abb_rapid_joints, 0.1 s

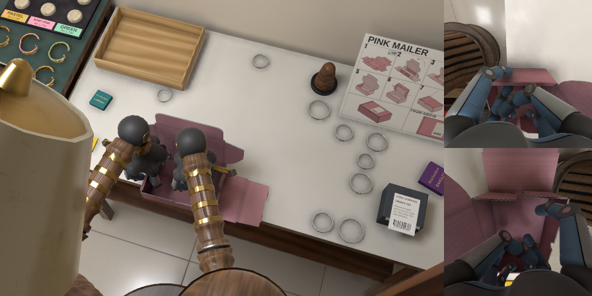R joints -17 7 -13 87 1 -93 -107, 535 1 862, 0 0 -100, -73 69 0, 0, tips 0 35 122, 62 -1 179, -2 34 179, -39 1 180. L joints -17 -1 6 96 0 -95 -122, 523 152 862, 0 -1 -100, 68 73 -1, 0, tips 0 -35 122, 30 1 183, 4 -25 174, -23 7 173. Torso joints 622. Base. Camera 53 -245 2301, 39 13 -91, 30 -95 -1
T_ROB_R: MoveAbsJ [-16.5,7.1,-13.3,86.9,1.5,-93.4,-106.8], vmax, fine, tool0;
T_ROB_R: g_MoveTo 0.0;
T_ROB_R: Set_thumb [0.0,34.6,122.1];
T_ROB_R: Set_index [61.8,-0.7,179.2];
T_ROB_R: Set_middle [-2.0,33.7,178.8];
T_ROB_R: Set_ring [-39.5,1.1,180.2];
T_ROB_L: MoveAbsJ [-17.1,-1.3,5.7,96.4,0.4,-94.8,-121.6], vmax, fine, tool0;
T_ROB_L: g_MoveTo 0.0;
T_ROB_L: Set_thumb [0.0,-34.6,121.8];
T_ROB_L: Set_index [29.8,0.7,183.0];
T_ROB_L: Set_middle [4.1,-24.8,174.4];
T_ROB_L: Set_ring [-23.3,7.3,173.5];
Set_torso [621.9];
Set_base [0.0,0.0,0.0];

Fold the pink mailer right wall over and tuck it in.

T_ROB_R: MoveAbsJ [-15.4,3.7,-13.0,95.8,-1.2,-96.8,-108.4], vmax, fine, tool0;
T_ROB_R: Set_thumb [0.0,34.5,122.1];
T_ROB_R: Set_index [58.2,0.2,179.3];
T_ROB_R: Set_middle [0.7,35.4,179.6];
T_ROB_R: Set_ring [-35.9,0.0,179.4];
T_ROB_L: MoveAbsJ [-17.7,-0.4,4.9,99.5,-0.1,-99.1,-120.7], vmax, fine, tool0;
T_ROB_L: Set_thumb [0.0,-35.2,121.7];
T_ROB_L: Set_index [30.2,0.3,182.2];
T_ROB_L: Set_middle [4.1,-24.5,174.2];
T_ROB_L: Set_ring [-23.5,7.9,173.4];
